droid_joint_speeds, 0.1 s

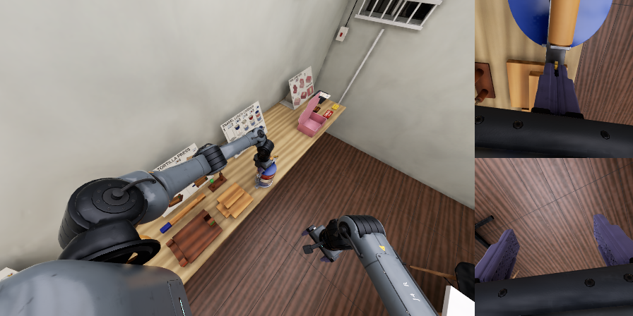R joints 78 5 -103 66 -72 -5 152, 515 -15 314, 0 0 -100, 0 100 0, 94. L joints 46 28 -21 31 -68 -52 -111, 569 429 233, 0 0 -100, 19 -98 0, 3. Torso joints 724. Base. Head 60 54. Camera 197 63 1048, 29 51 -81, 87 -50 0

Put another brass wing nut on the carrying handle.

[0.00, 0.00, 0.00, 0.00, 0.00, 0.00, 0.00, 0.00, 0.01, 0.05, -0.21, 0.07, -0.03, 0.16, -0.62, 1.00, 0.000, 0.000, 0.000, 0.00, 0.00, 0.00]
